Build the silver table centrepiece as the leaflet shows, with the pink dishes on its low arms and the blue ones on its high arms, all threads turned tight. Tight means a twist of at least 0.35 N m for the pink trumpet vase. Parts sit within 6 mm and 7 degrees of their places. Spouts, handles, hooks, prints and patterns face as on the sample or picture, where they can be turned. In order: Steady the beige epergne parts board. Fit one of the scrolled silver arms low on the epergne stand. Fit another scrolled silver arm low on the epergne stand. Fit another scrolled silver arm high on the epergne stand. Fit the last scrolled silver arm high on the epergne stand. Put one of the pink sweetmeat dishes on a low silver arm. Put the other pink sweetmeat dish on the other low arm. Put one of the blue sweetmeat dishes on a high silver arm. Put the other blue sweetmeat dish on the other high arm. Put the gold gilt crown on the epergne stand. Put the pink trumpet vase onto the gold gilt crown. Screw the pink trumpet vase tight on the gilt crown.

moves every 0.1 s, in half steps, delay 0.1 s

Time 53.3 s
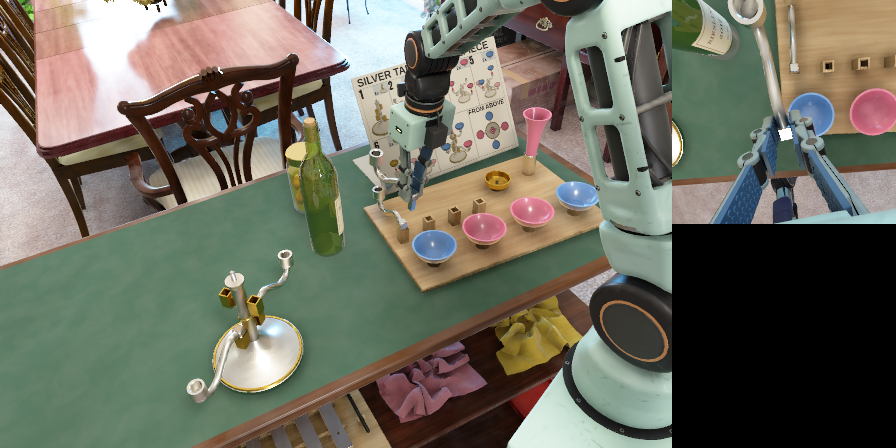C541 R518655449489599509583504555016e554536375

R443466405506484503500
R434468411506482503500
R424466415504482502500
R418466423503482500500
R411466433501482499500
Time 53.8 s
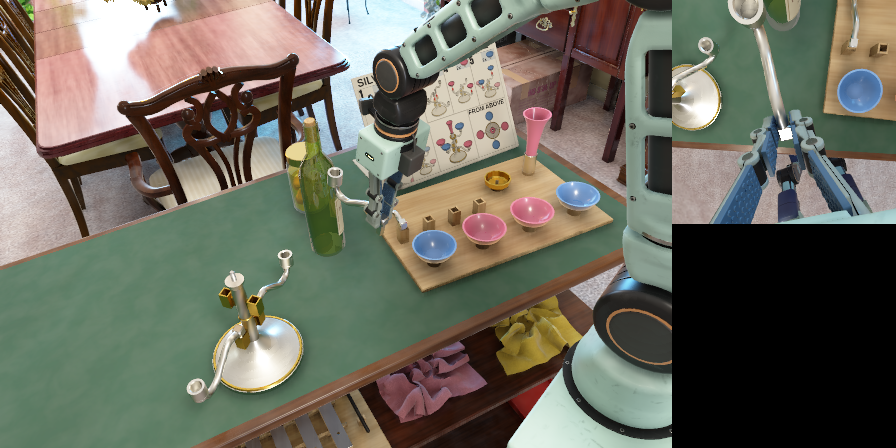C541 R501646423484598514573502568016e561531357

R404466440502482496500
R398466451502482496500
R392466460499482496500
R392468468497482494500
R390470478496482493500
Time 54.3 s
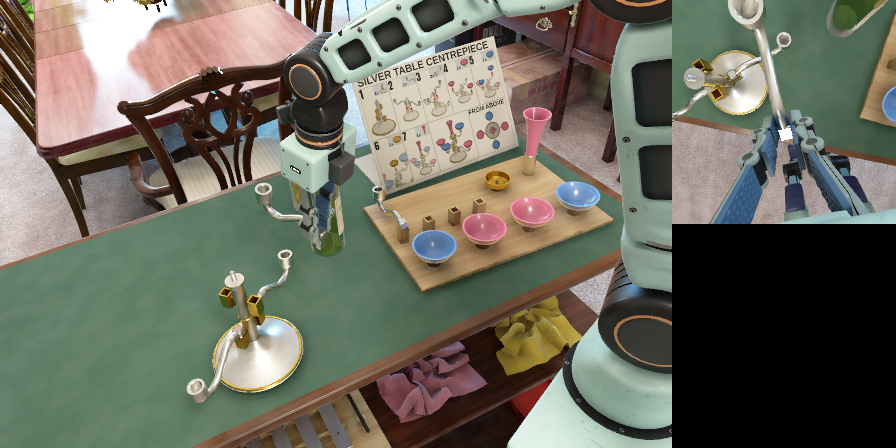C541 R474637408487598512561498579016e553532357

R389472485496484493500
R387476489496484493500
R394492494496484493500
R405510497493486493500
R422534500493488493500
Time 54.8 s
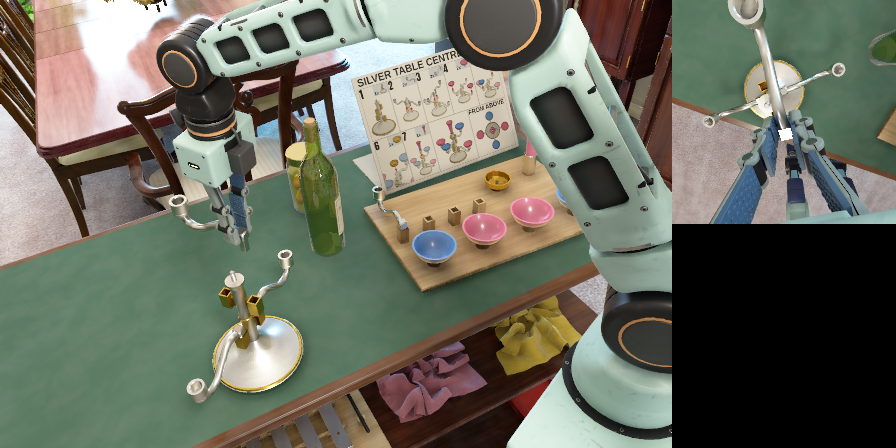C541 R445631403495600506547497588016e528544366

R443556502494488494500
R466564502496492496500
R484564504496494498500
R496552504497496500500
R501534504
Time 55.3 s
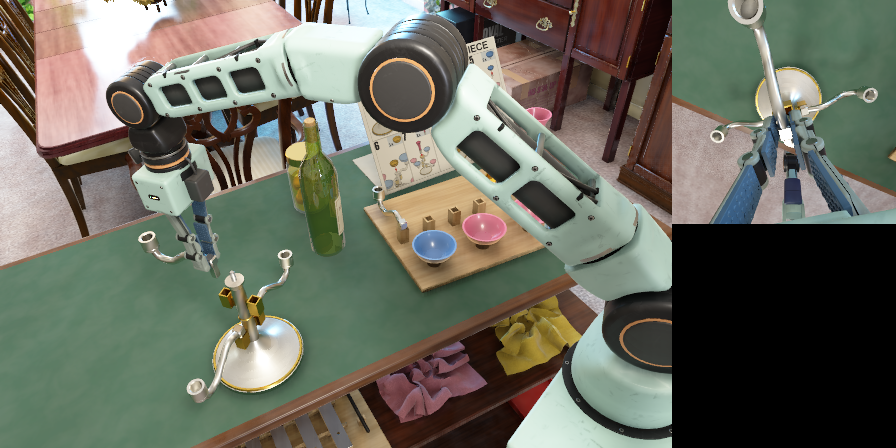C541 R431645403501600500539500592016e512560373

R501516501500500500500
hold
hold
hold
hold
R509504497
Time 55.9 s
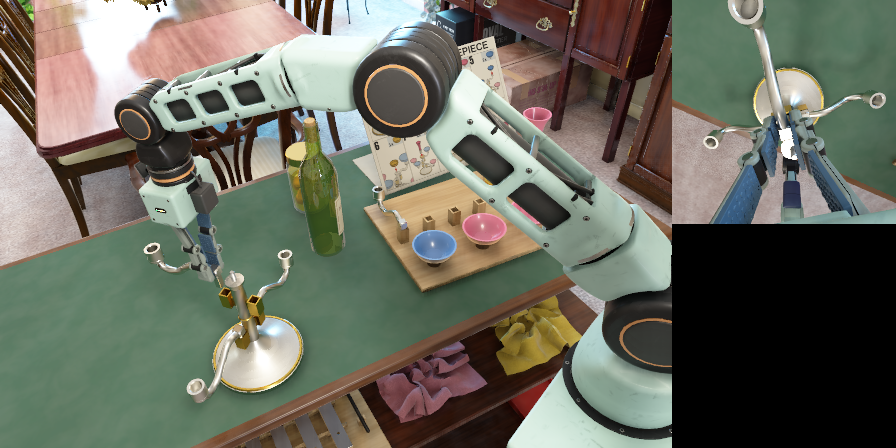C541 R431650404502600499538500592016e511562374

R513510496
R510510499
R503510500
R500512500
R499512501
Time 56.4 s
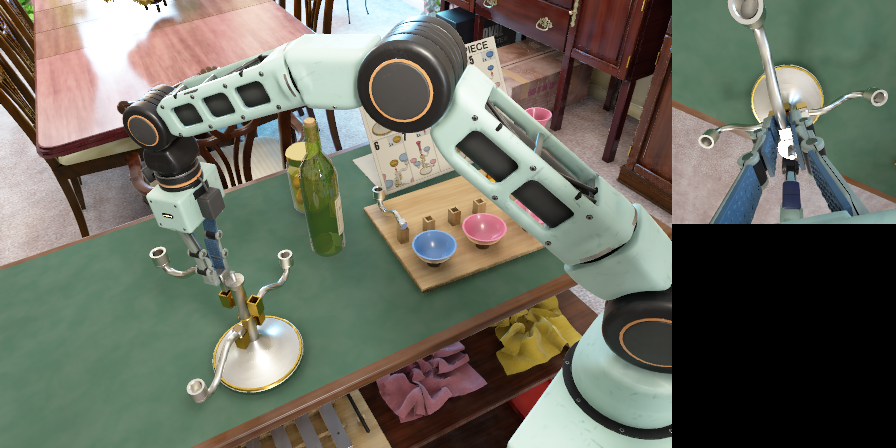C541 R433653403502600499538500592016e512560373

R499516501
R500518500
hold
R501502499
hold
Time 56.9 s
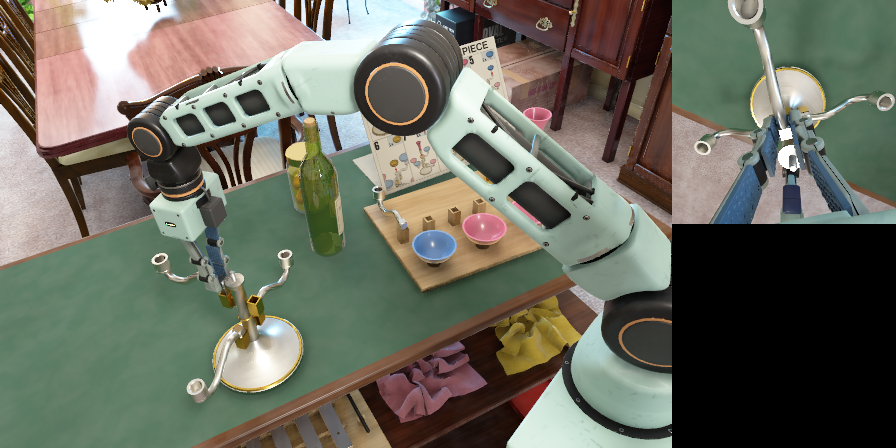C541 R433656404501600499538500592016e511561374

hold
R501508499
R501518499
R503520500
R503518500500500500516
R503512500
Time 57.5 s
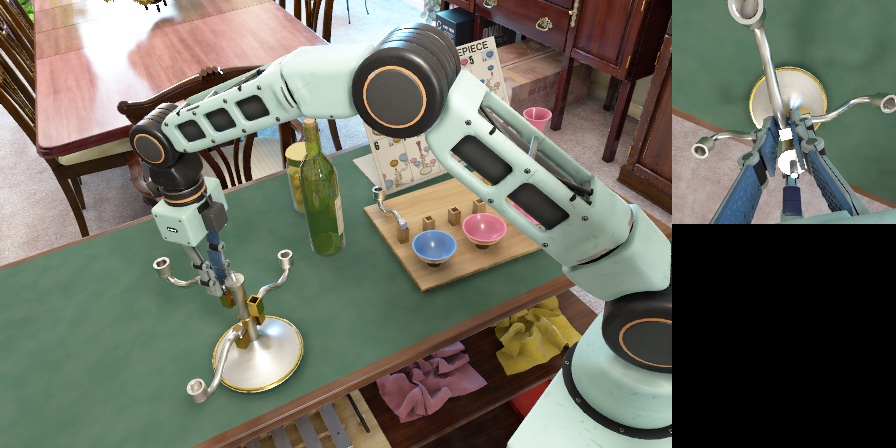C541 R433659403501600499538500592016e510562374

hold
R500500500
R500498500
R497484500
R496466501
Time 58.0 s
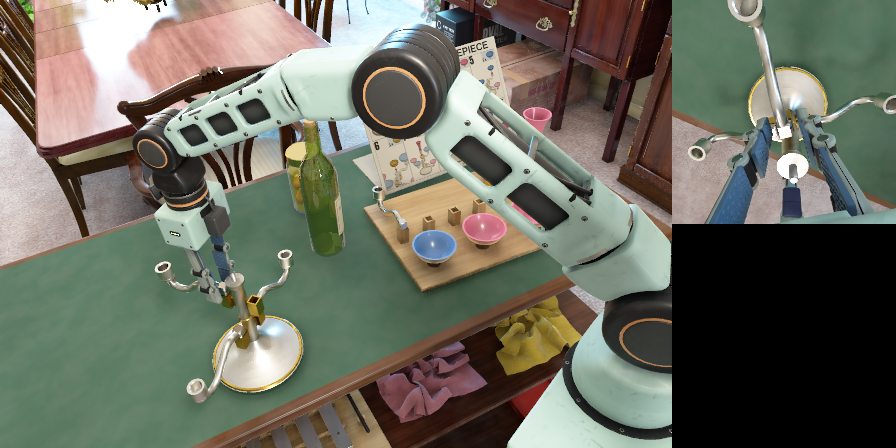C541 R433661403501600499538500592032e510563374

R498438507503504503500
R511420514504508504500
R533414532507514510500
R558428549511520514500
R578468564511522514500
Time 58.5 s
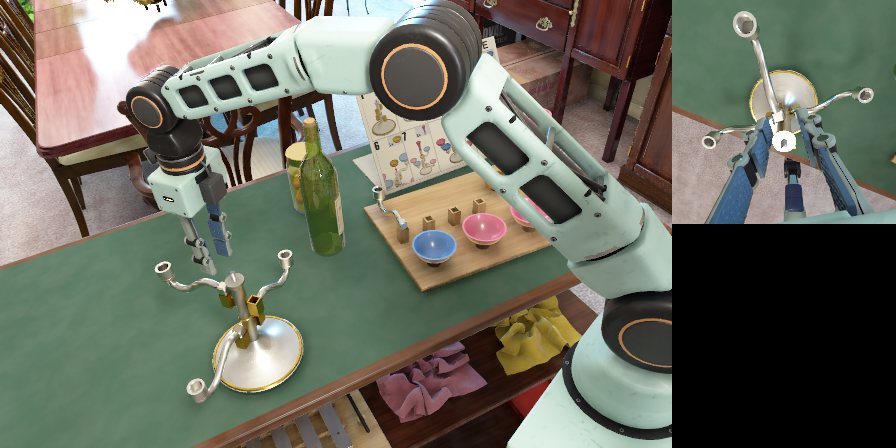C541 R436644407497600503544499590032e517555372

R586506573510524513500
R586534575507524513500
R588540574505524511500
R588540571503522509500
R589542573500522506500
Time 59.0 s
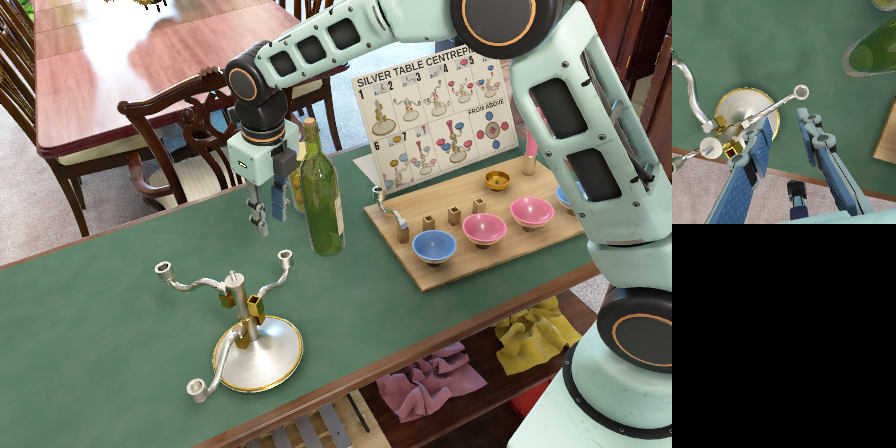C541 R458645426486598513563499578032e535542371

R588544574497522503500
R585542571496522501500
R588544571494522500500
R590544571492522497500
R588542571489522494500
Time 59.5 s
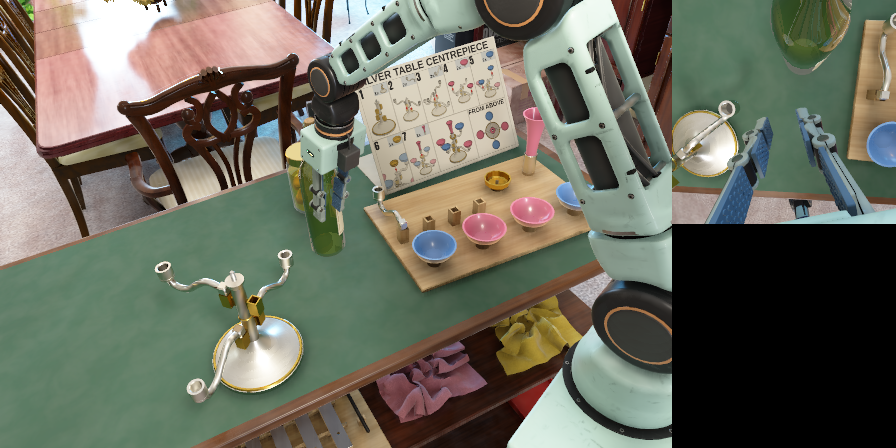C541 R482657446485598513578503563032e541543380

R588542571487522493500
R585544568486522491500
R579546562486522488500
R568550554488520487500
R551552542489516488500
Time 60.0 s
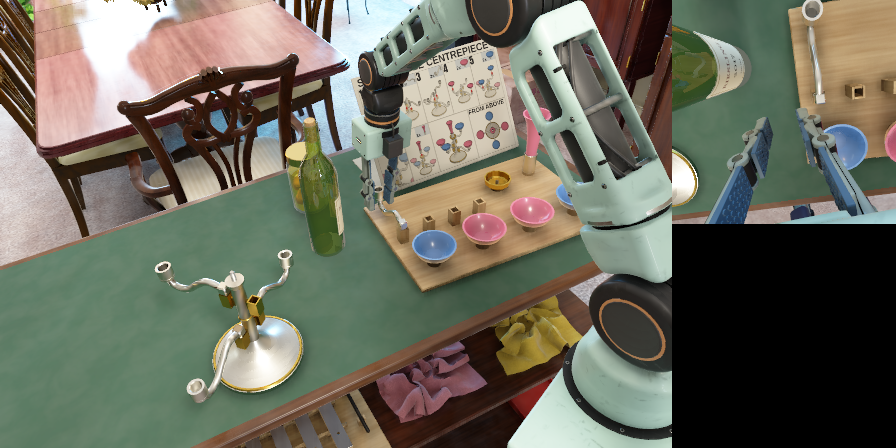C541 R505669464494600503589504545032e542552396

R533544526490510490500
R517534514493506493500
R506516506
hold
hold
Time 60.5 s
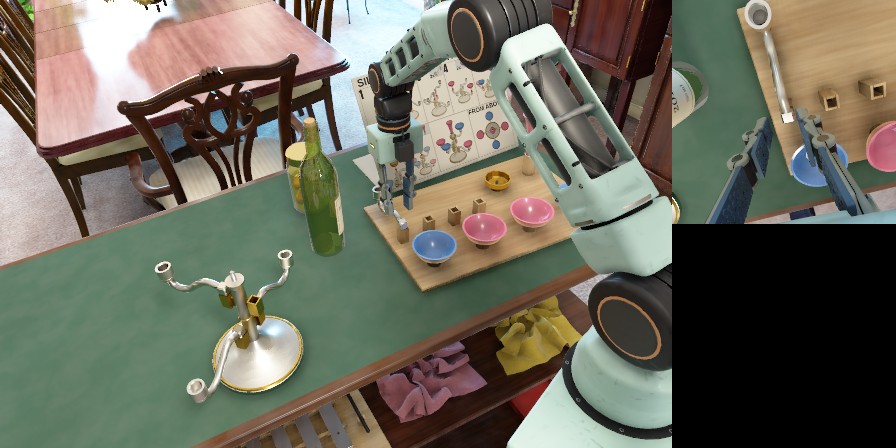C541 R513679471502600494593500537032e540562406

hold
R500514500
R503528500
R504538502
R503538500
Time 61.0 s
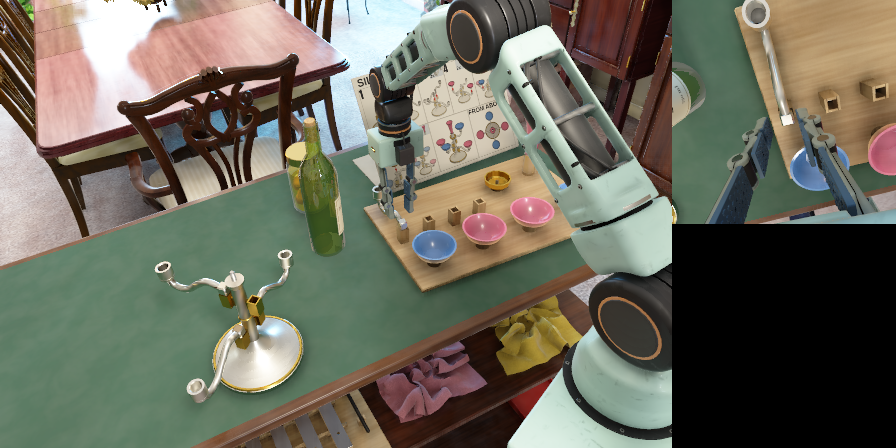C541 R514682471502600495593500537032e539563406

R501534499
R501524499
R500512500
hold
hold
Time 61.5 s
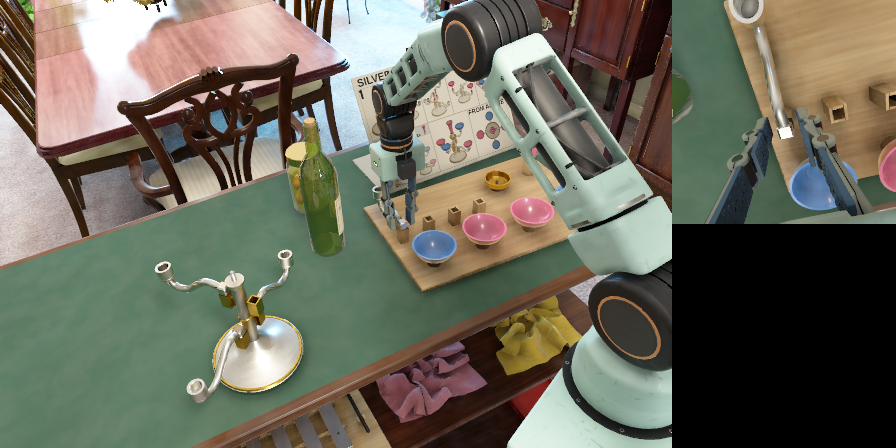C541 R514690471502600495593500537032e539567409

R500500500500500500468
hold
hold
hold
hold
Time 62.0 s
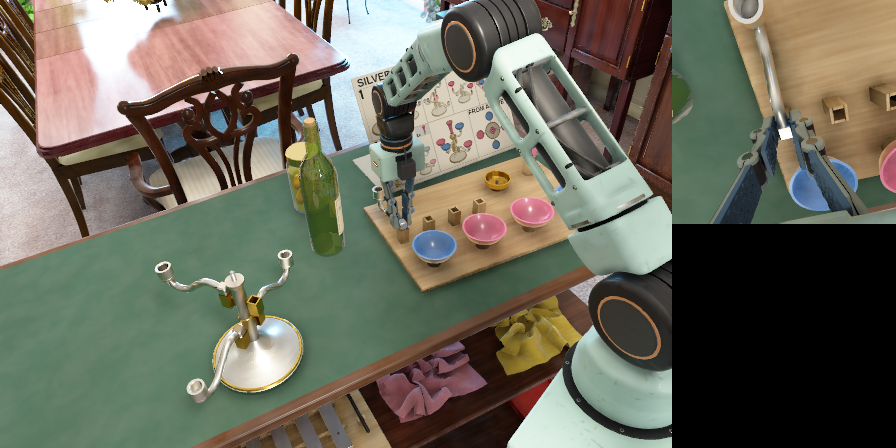C541 R514690471502600495593500537017e539567409

hold
R500498500
R500488500
R500476500
R500462500
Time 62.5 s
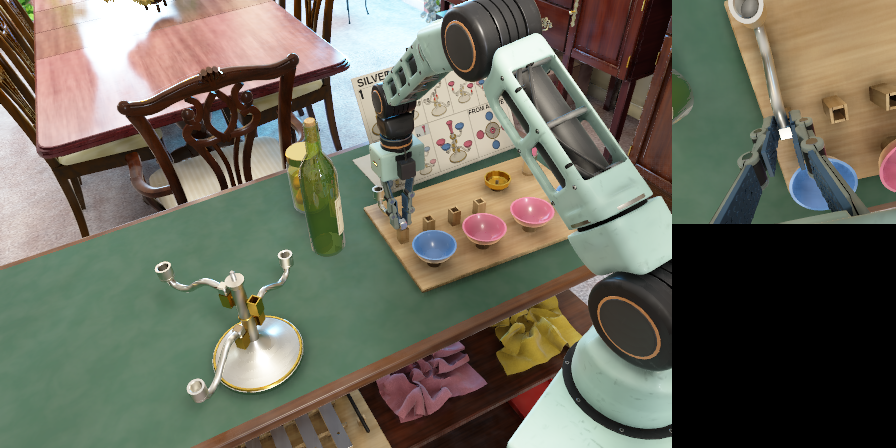C541 R514689471502600495593500537016e539567409

R500450500
R500444500
R500444500
R500456500
R500470500
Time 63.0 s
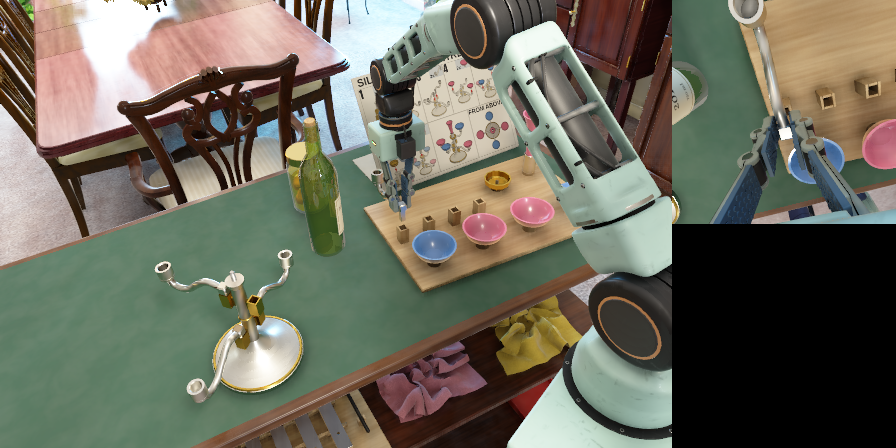C541 R514676471502600495593500537016e541561404

R500486500
hold
hold
R497484497504508502500
R492468491507520504500
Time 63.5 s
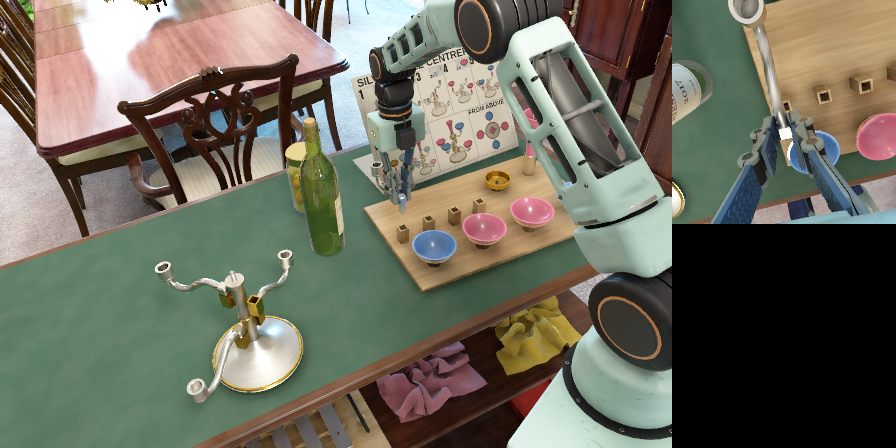C541 R514672471502600495593500537016e541559403

R479454476510534510500
R465450461511548512500
R450454445510556513500
R438462432508562514500
R432470424505566517500
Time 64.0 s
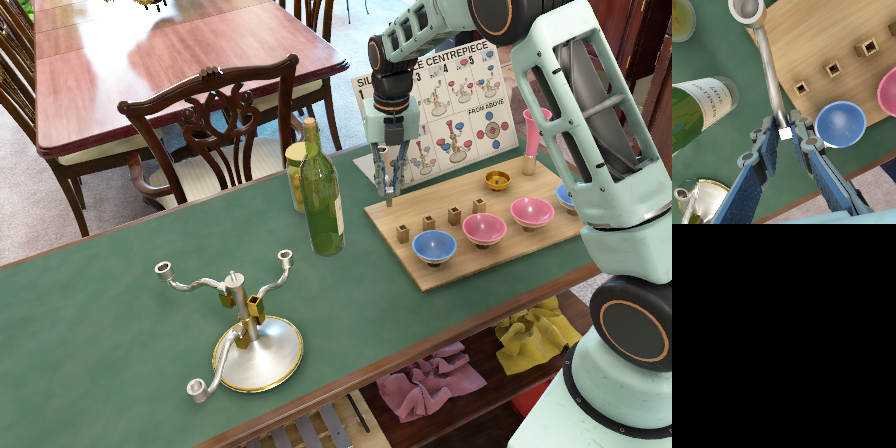C541 R507661463493600504600507502016e542548390

R431474419502568517500
R428476416500568517500
R427478418497566514500
R428478419493566513500
R428476419490568513500
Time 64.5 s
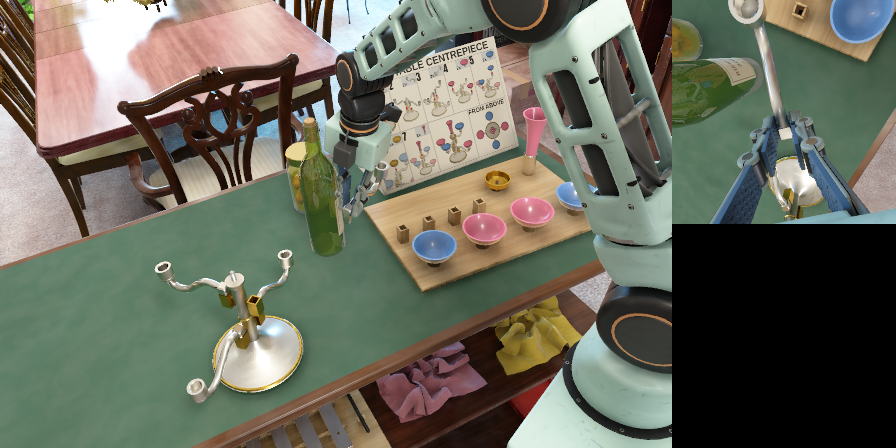C541 R488654441485598514580520443016e540539370

R430476418489568508500
R428476416487568507500
R428478416486568505500
R428478416483568502500
R431482419483566497500
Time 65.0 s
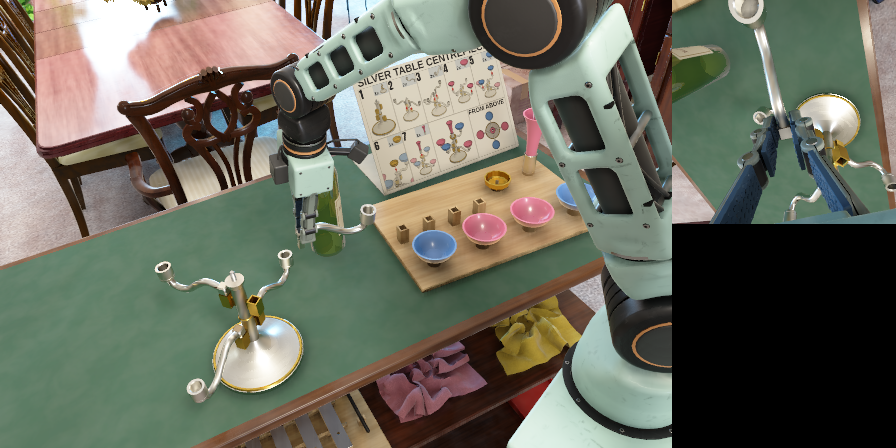C541 R468648418487598513527516405016e535538356

R432486421483566494500
R442500431485560493500
R454514444485552493500
R471524467489536494500
R483524483493522496500
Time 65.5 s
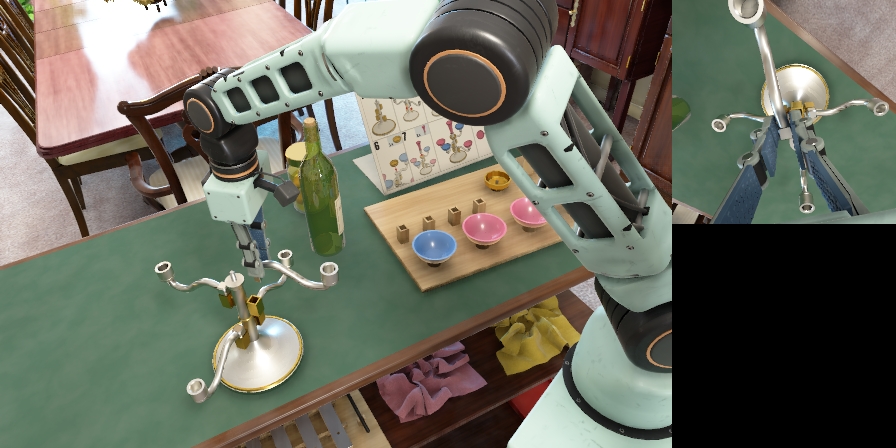C541 R452646399498600503471502404016e521546349

R496514493497510497500
R499504499499502499500
hold
R501500501
hold
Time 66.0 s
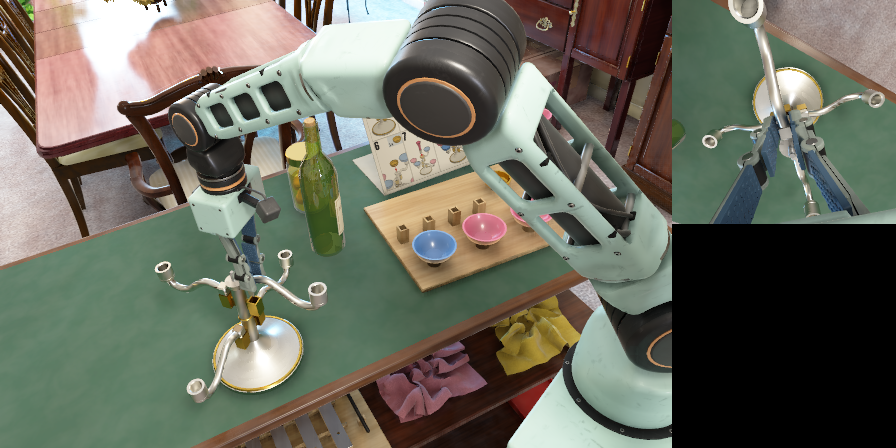C541 R450650396500600499462500408016e517549349

R496504501
R491510503
R494512503
R499512501
R501510499
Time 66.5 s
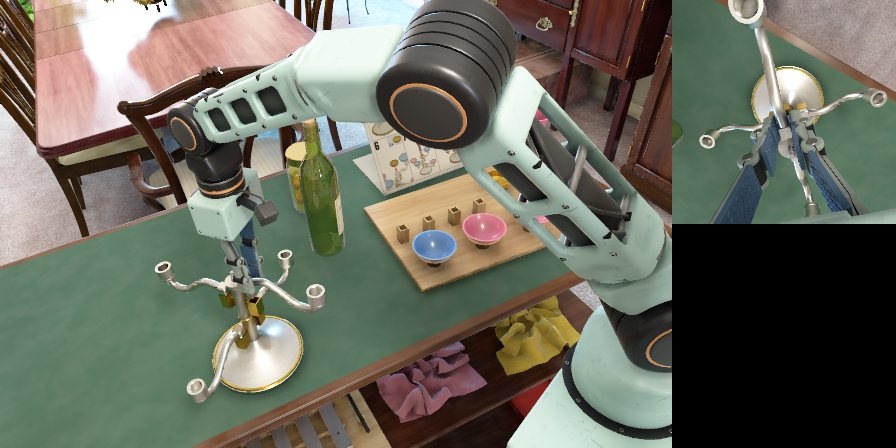C541 R449652397500600499462500408016e516550350

R501512499
R501514499
R500518500
R500512500
R500504500
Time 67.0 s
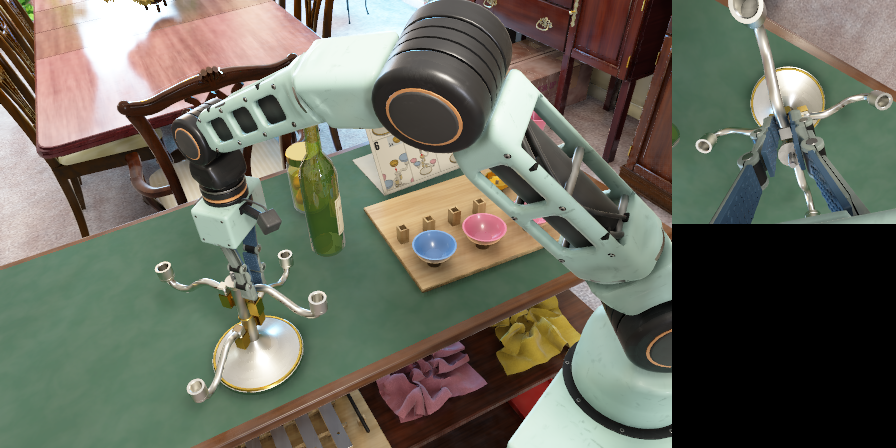C541 R449656397500600500462500408016e515551350

hold
hold
R500508500
R500516500
R500520500
R500518500500500500516
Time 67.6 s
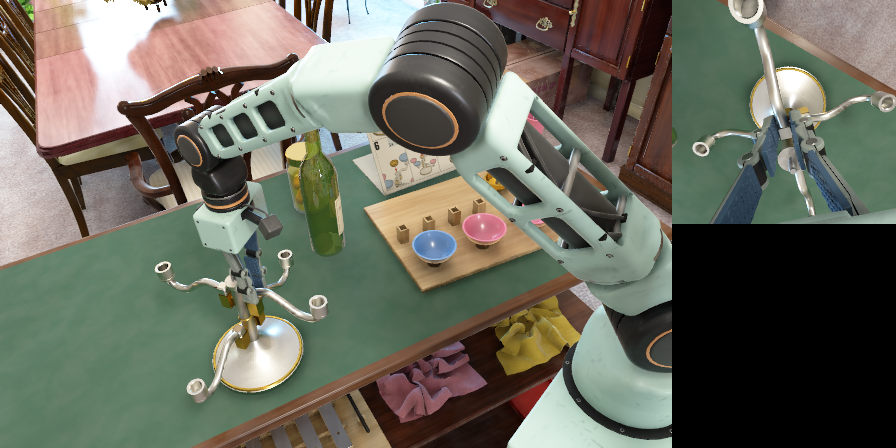C541 R449658397500600499462500408016e514552350

R500512500
hold
hold
R501496501
R503482500
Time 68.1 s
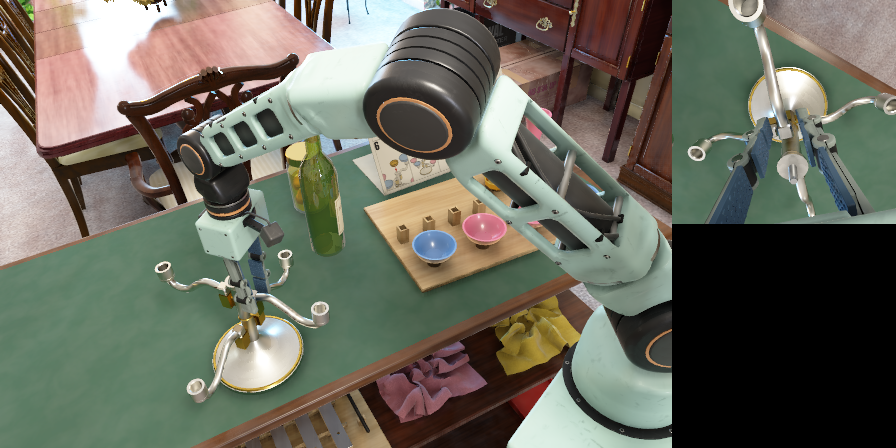C541 R449661397500600499462500408032e513553350

R513470502501500501540
R539472515504494502540
R569482534507486504540
R589496550510482504540
R604508556511480503540
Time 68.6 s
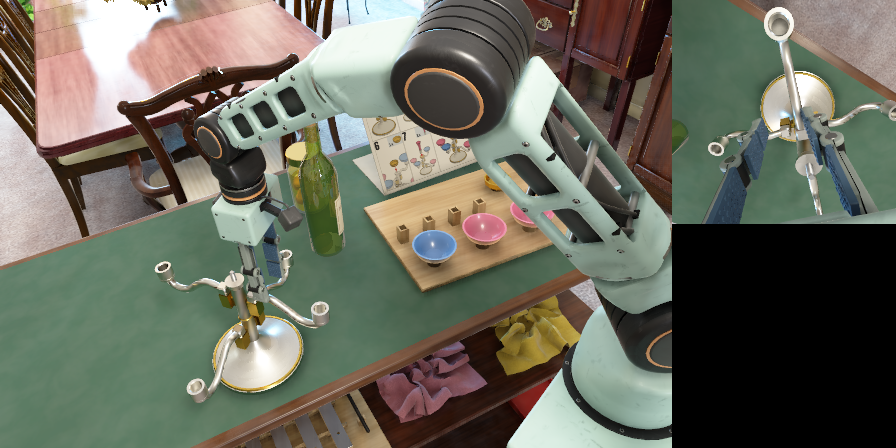C541 R457655400498600503467502406050e521546350

R605514557511478503540
R609516562511476503529
R610514563511478500500
R608514560511480497500
R606514559510478496500
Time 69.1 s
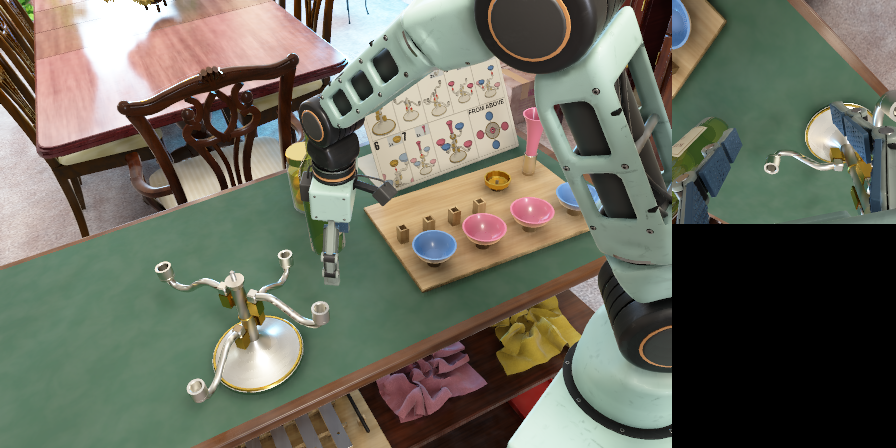C541 R486659417493599512486511402106e537537354

R608514560510478496500
R609514562509478495500
R609514559509478492500
R606514559507480490500
R608514560506480489500
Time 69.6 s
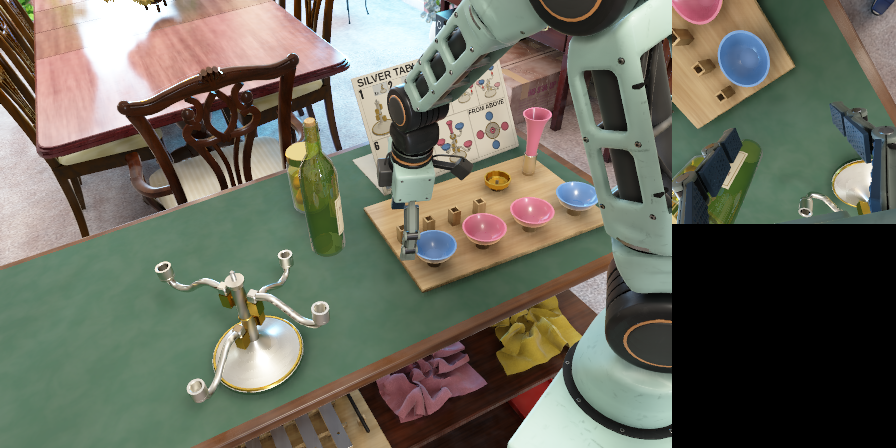C541 R515662433493598519508519402106e548534361

R608514560505480487500
R609514559503480486500
R609514559503478483500
R610516560502478482500
R608514560500480480500
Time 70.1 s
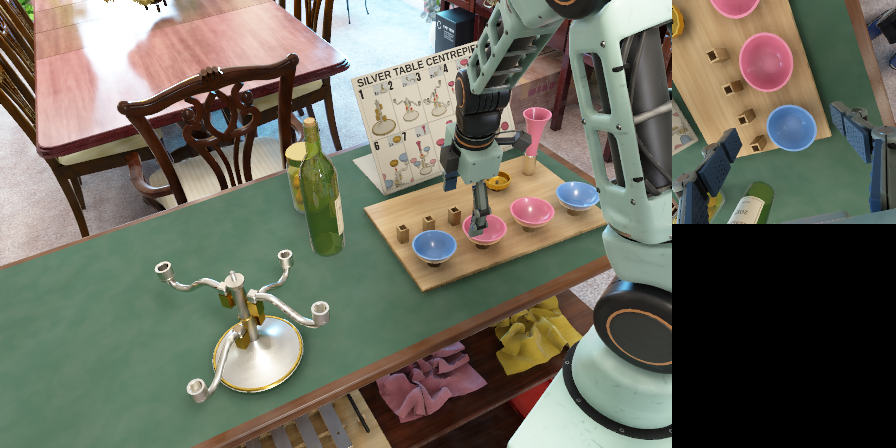C541 R545666449500598521529520406106e552536372

R605514557499482479500
R602518554498482477500
R595522553496482479500
R584528547495482477500
R570534538496484476500
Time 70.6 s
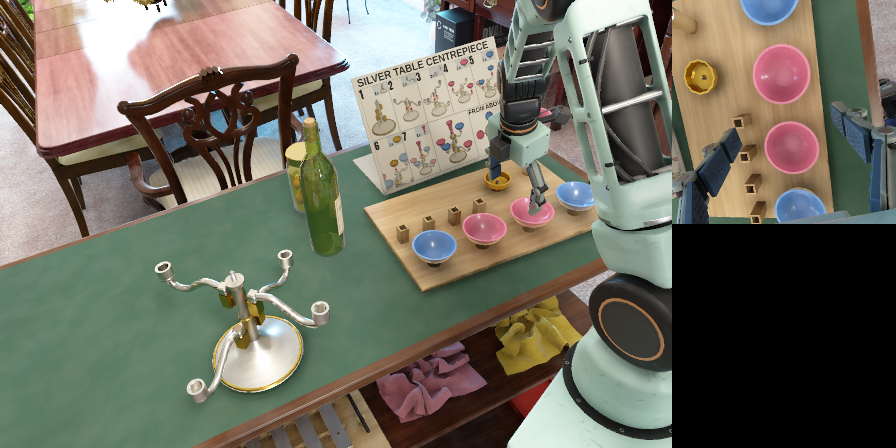C541 R573671465514597520549511413106e553543388

R546534525498490480500
R524528513497494486500
R508514506
R501504501502500496500
hold
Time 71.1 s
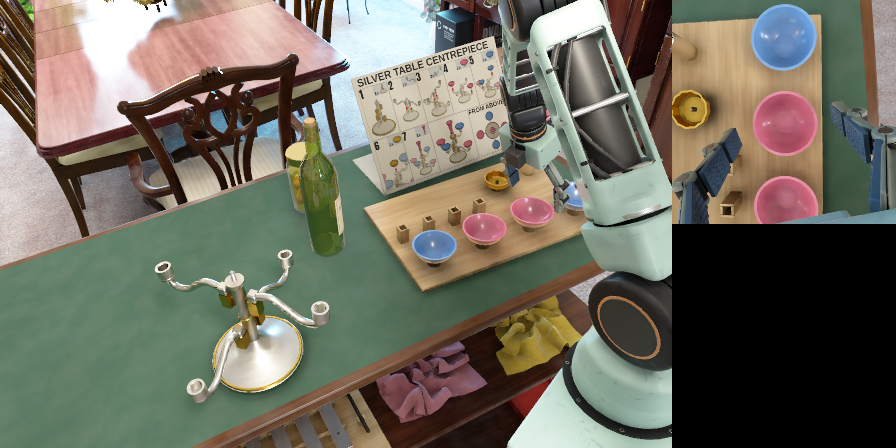C541 R585679471526595518557500418106e549551398

hold
R500518503
R501536504
R503548506
R501550504
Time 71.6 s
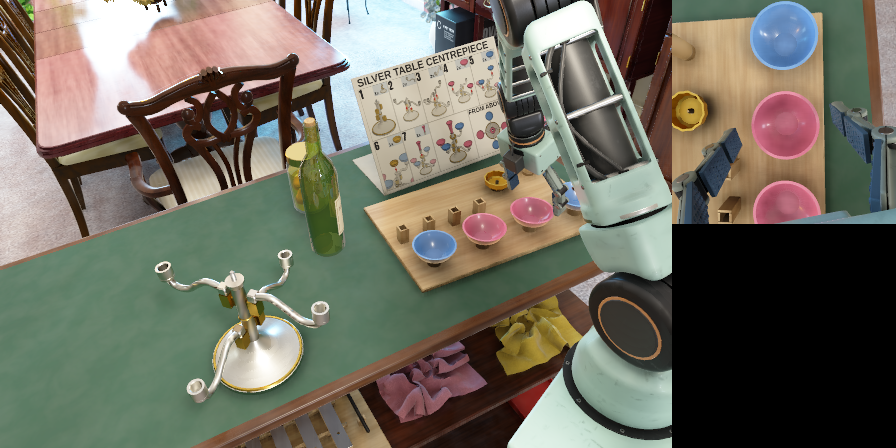C541 R585683471527594519557500418106e548553400

R501542501
R500530500
R499516499
R500506500
R500500500
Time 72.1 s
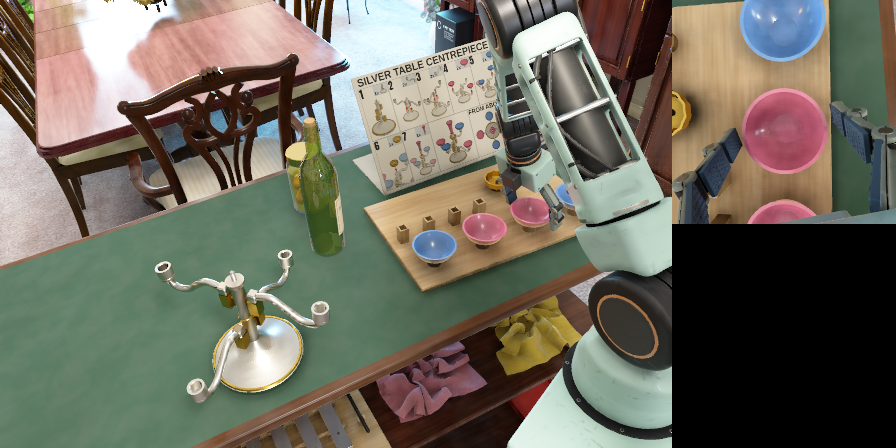C541 R585692472527594519557500418106e547559406

R500500500500500500477
hold
hold
hold
hold
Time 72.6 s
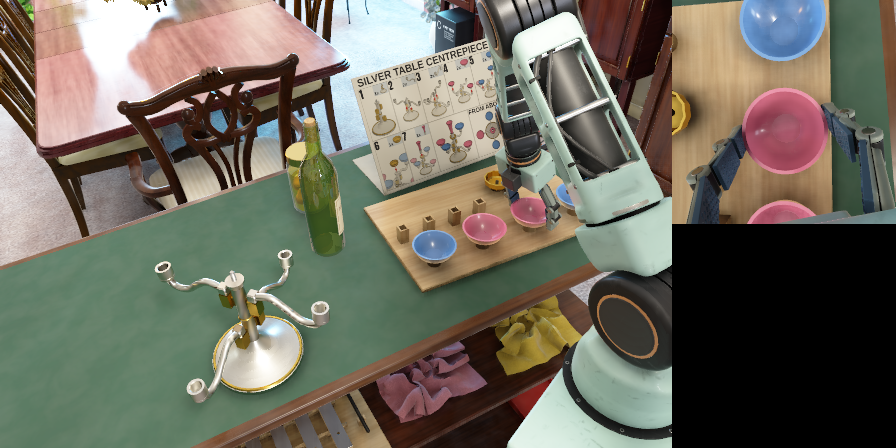C541 R585692472527594519557500418089e547559406

hold
R500498500500500500494
R500488500
R500476500
R500462500
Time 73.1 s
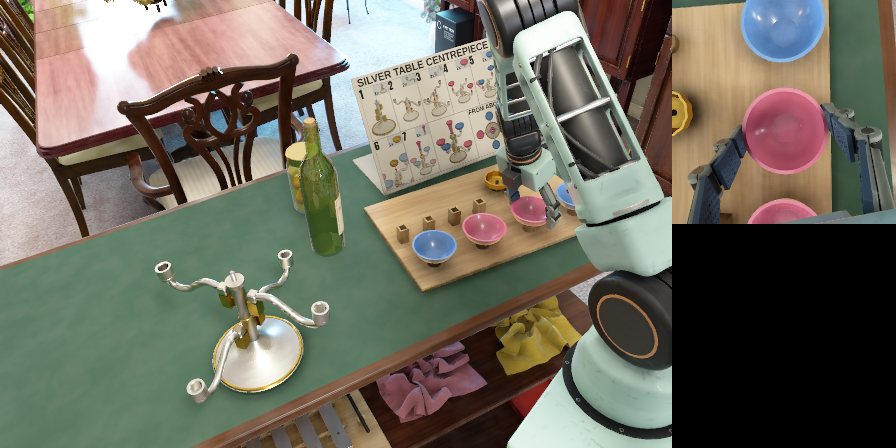C541 R585691472527594519557500418088e547558405

R500454500
R500446500
R500444500
R500456500
R500470500
